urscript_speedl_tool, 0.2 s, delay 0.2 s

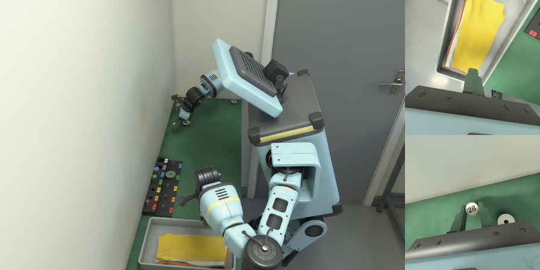R -143 1099 1541, -50 87 4, 9 0 100, 27. L 10 996 815, 0 100 0, -8 0 100, 0. Base. Camera 1148, 0 60 80, 100 0 0

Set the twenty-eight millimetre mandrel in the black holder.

speedl(in_tool([0.034, -0.031, -0.065, 0.00, 0.00, 0.00]), a=5) # right
rq_move(255) # right
speedl(in_tool([0.000, 0.000, 0.000, 0.00, 0.00, 0.00]), a=5) # left
rq_move(255) # left
set_base([0.000, 0.000, 0.00])
